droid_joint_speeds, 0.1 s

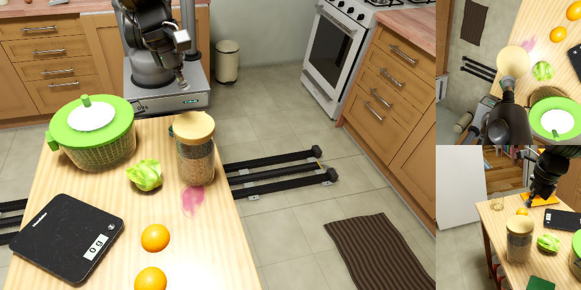R joints 12 0 13 112 20 55 138, 481 63 261, 24 28 -93, 56 -82 -10, 40. Torso joints 396. Camera 961 14 587, -68 17 -71, 23 97 1

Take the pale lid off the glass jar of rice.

[-0.18, 0.31, 0.09, -0.27, -0.63, 0.18, 0.27, 0.00, 0.000]
